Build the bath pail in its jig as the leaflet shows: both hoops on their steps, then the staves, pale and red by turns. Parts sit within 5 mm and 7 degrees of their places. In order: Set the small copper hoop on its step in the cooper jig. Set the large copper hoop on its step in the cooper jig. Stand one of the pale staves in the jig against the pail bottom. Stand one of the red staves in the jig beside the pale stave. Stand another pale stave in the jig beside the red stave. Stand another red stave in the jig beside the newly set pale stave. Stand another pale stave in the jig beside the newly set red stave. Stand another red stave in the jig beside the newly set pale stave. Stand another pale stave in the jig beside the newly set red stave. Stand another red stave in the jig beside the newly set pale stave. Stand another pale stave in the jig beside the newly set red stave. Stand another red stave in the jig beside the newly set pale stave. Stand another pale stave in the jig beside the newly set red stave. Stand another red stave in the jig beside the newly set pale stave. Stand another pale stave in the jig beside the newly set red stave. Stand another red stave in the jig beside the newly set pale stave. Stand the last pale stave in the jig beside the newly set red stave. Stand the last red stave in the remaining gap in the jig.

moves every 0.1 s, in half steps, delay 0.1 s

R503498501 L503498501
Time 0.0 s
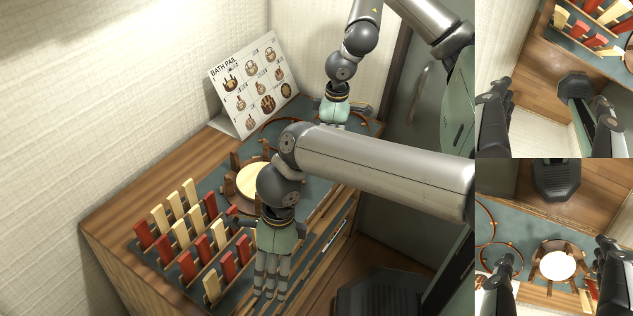C543 R558674448500600500475501403126t500425645i523574647m500574647r477574647e590581512 L512670350500600501525499597126t500576645i523426647m500426647r477426647e570577307

R503494501 L503492501
R504480503e500484500 L503478501e496482504
R504466503e498468501 L504466503e496466504
R503464501e496464500 L504464503e495462503
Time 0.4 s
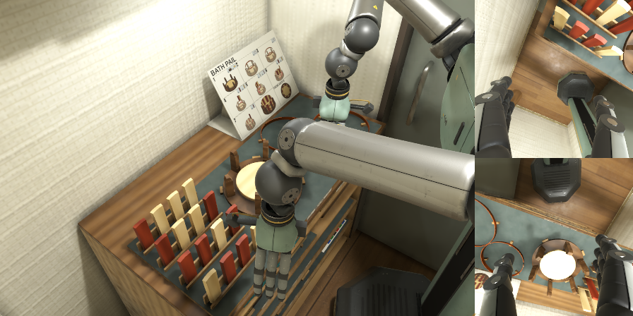C543 R558669448500600501475501403126t500425645i523574647m500574647r477574647e591577512 L512666350500600501525499597126t500576645i523426647m500426647r477426647e570573307

R503476501e497476499 L505474502e495474503
L503488501
hold
hold
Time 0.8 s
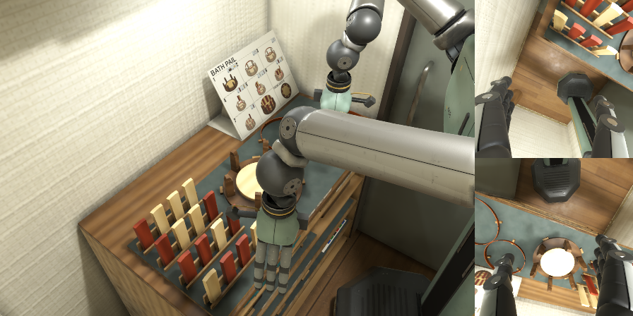C543 R558667448501600501475501403126t500425645i523574647m500574647r477574647e590574512 L512663350500600501525499597126t500576645i523426647m500426647r477426647e570570307

hold
hold
hold
R504498503 L502496499500498500500
L500496496501494502500
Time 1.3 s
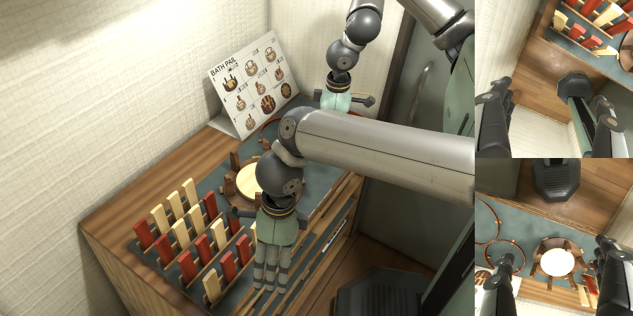C543 R558666448500600501475501403126t500425645i523574647m500574647r477574647e590574512 L512663350500600501525499597126t500576645i523426647m500426647r477426647e570570307

L500494491502490504500
L500490487502486504500
L499486480502482504500e512496492
L498486474504478504500e516496487
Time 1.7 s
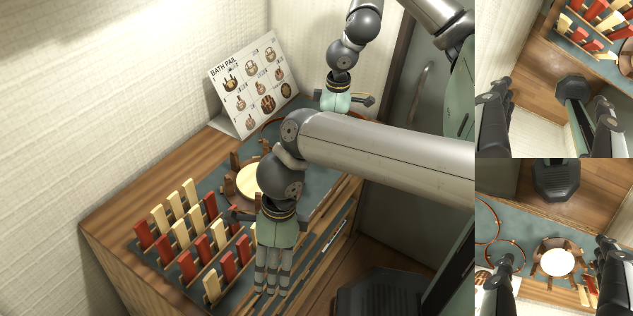C543 R558666448501600501475501403126t500425645i523574647m500574647r477574647e590574512 L511662348498600502516498599126t500576645i523426647m500426647r477426647e573570304

L497484472505472506500e520502481
L497484468505468506500e522506478
L497484463507464505500e526506476
L499484462509460504500e529508472
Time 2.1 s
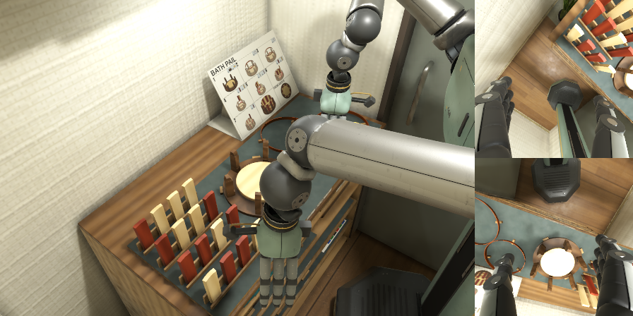C543 R558666448501600501475501403126t500425645i523574647m500574647r477574647e590574512 L510659341494600506494494600126t500576645i523426647m500426647r477426647e579571298

L500484460512456505500e531512469
L502486459513454504500e532518466
L502488459515452504500e534522465
L503492461517450503500e532524466
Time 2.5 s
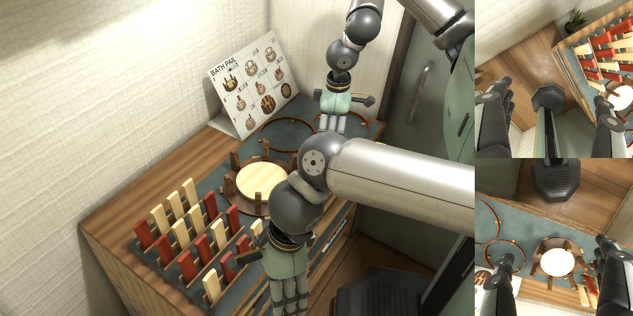C543 R558666448501600501475501403126t500425645i523574647m500574647r477574647e590574512 L509656332488598513462483591126t500576645i523426647m500426647r477426647e587575290

L502494463519448502500e534530465
L503498470521446501500e532536466
L503504474524444499500e530540467
L503506479528446497500e526546467
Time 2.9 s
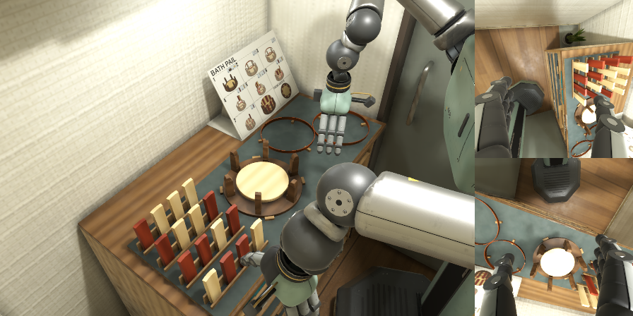C543 R558666448501600501475501403126t500425645i523574647m500574647r477574647e591574512 L508656324480596522430470565126t500576645i523426647m500426647r477426647e595584282

L502510486529446495500e520552470
L498514496529446492500e515558472
L496516504533448490500e511558477
L494518514534450487500
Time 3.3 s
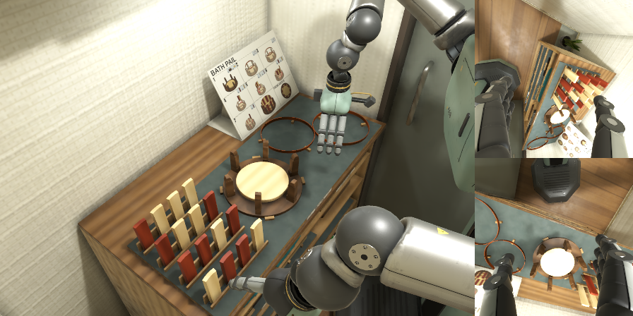C543 R558666448501600501475501403126t500425645i523574647m500574647r477574647e590574512 L507659322474590534409465523126t500576645i523426647m500426647r477426647e599597275

L490518525536454486500
L488516538537456484500e488566490
L486514547537456479500e480572492
L485518559535460476500e469568500
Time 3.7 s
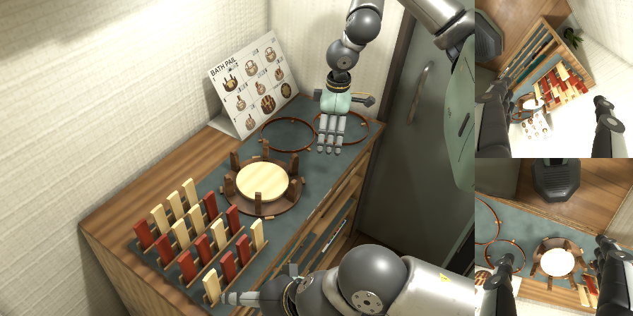C543 R558666448501600501475501403126t500425645i523574647m500574647r477574647e590574512 L504663329470582548405477481126t500576645i523426647m500426647r477426647e597610272

L487526567533466472500e461566506
L492538578532470466500e453570513
L497540587530476462500e445564519
L497534591526480462500e441546525
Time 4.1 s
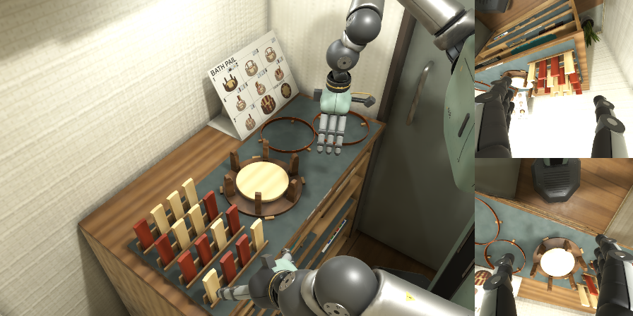C543 R558666448500600501475501403126t500425645i523574647m500574647r477574647e590574512 L501670344476576561411508455126t500576645i523426647m500426647r477426647e588624275

L500530598520482461500e433536532
L503522599514486461500e432528539
L504516601511488463500e432522543
L508512599504488464500e430510547
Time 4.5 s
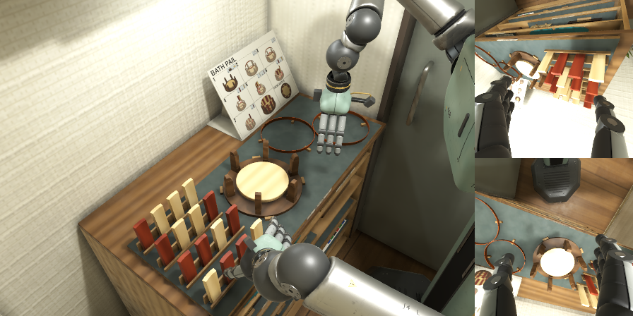C543 R558666448500600501475501403126t500425645i523574647m500574647r477574647e590574512 L501676366490572569424539448126t500576645i523426647m500426647r477426647e573630283

L509508594498488465500e431498550
L510504587495488467500e432486552
L509502576490490471500e438478554
L510500569487490475500e442472554
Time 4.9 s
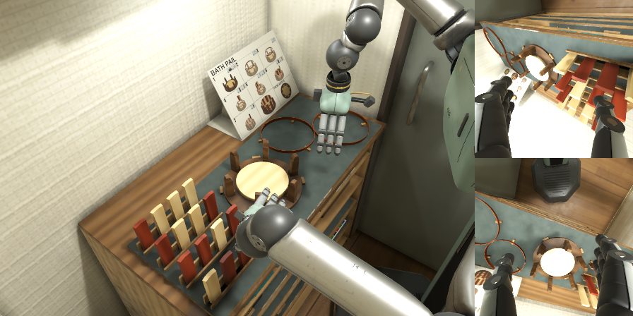C543 R558666448500600501475501403126t500425645i523574647m500574647r477574647e591574512 L503678386504574567442556441126t500576645i523426647m500426647r477426647e559627294

L510498560484488477500e449464555
L507496550481486480500e455458554
L506496542478486484500e458456550
L504494534478484487500e465452551
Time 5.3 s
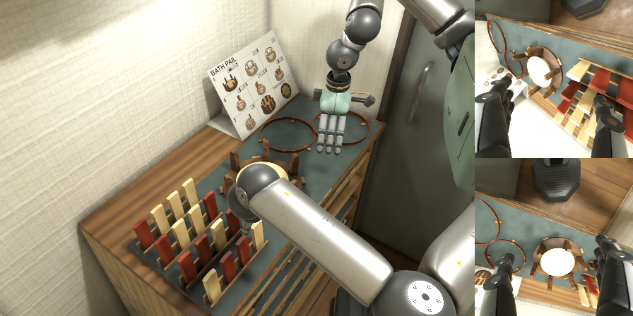C543 R558667448501600501475501403126t500425645i523574647m500574647r477574647e591574512 L504678398511581557458556429126t500576645i523426647m500426647r477426647e550619305

L499490525479484490500e472452550
L497490517479484493500e476454546
L496492511479482495500e483450542
L494490505480482496500e487452540
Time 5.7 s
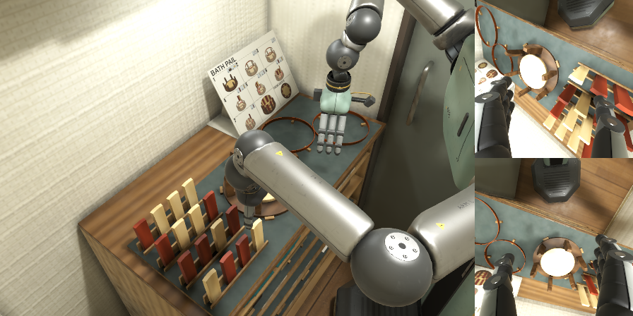C543 R558666448501600501475501403126t500425645i523574647m500574647r477574647e590574512 L504677402511589544471545416126t500576645i523426647m500426647r477426647e545608314

L494488501481484498500e489458537
L493486499482484500500e491462536
L491486496483484502500e496462531
L490488494486486503500e498464528
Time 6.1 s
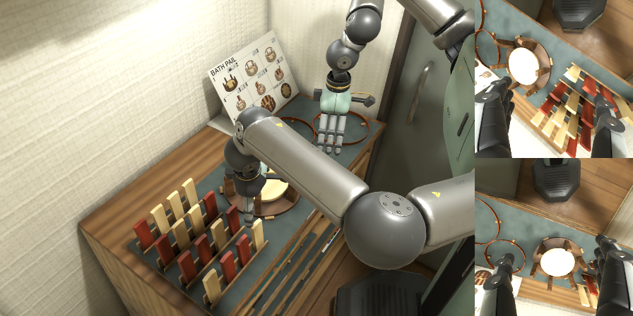C543 R558666448500600501475501403126t500425645i523574647m500574647r477574647e590574512 L501675402507594533484533407126t500576645i523426647m500426647r477426647e544599321

L493488495487488502500e499468525
L495488494490490503500e498476523
L496490496492492502500e498482519
L496492496494494501500e498488514
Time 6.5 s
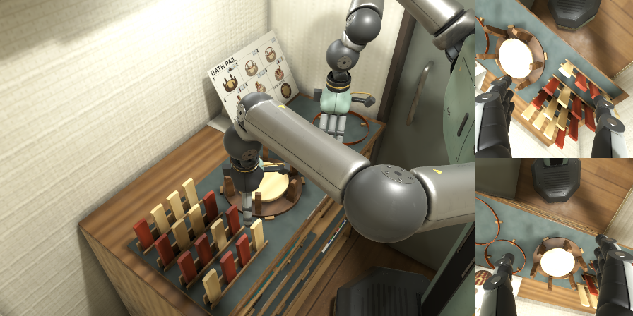C543 R558666448500600501475501403126t500425645i523574647m500574647r477574647e590574512 L499673400503597525492525404126t500576645i523426647m500426647r477426647e544593325

L499494498496496502500e498492510
hold
hold
hold
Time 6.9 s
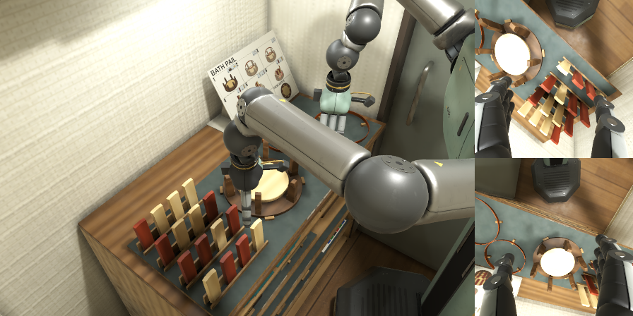C543 R558666448500600501475501403126t500425645i523574647m500574647r477574647e590574512 L498672399501597523494523403126t500576645i523426647m500426647r477426647e545592325

hold
hold
L505496502
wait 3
B500501498
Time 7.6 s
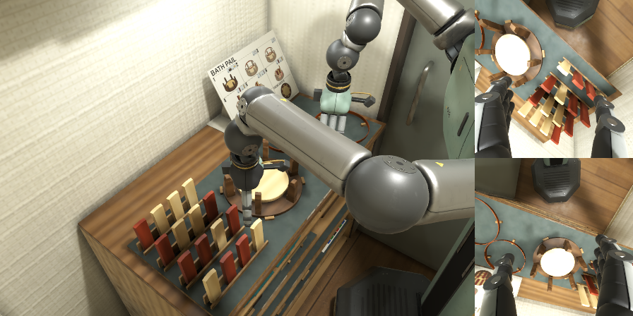C543 R558666448500600501475501403126t500425645i523574647m500574647r477574647e590574512 L499672400502597523494523403126t500576645i523426647m500426647r477426647e545592325

B502504490
B504508480
B506512469
B508515459
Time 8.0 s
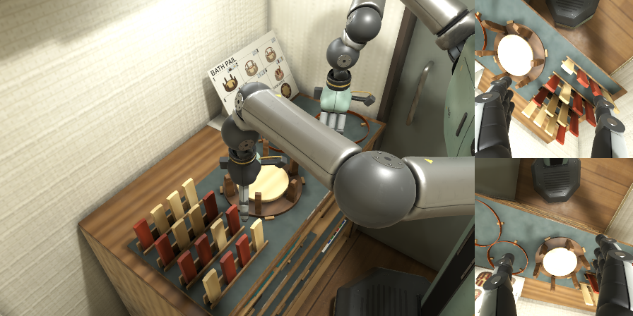C543 R559666451500600500469501405126t500425645i523574647m500574647r477574647e594574512 L496672406503597523488523403126t500576645i523426647m500426647r477426647e538592329

B510518450
B511521443
B512524437
B514526431
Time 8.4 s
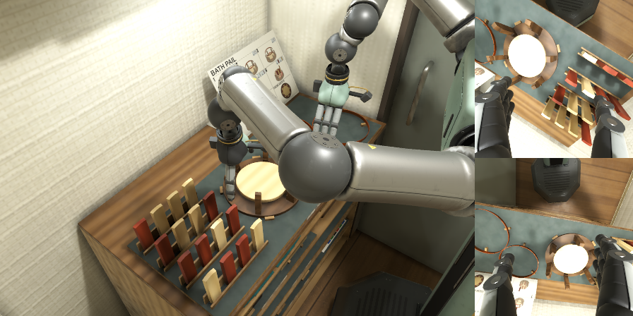C543 R560667459501600500454501411126t500425645i523574647m500574647r477574647e606574514 L491672425507597522472523407126t500576645i523426647m500426647r477426647e519592342

B515527425
B516527424
B516529422
B516529422
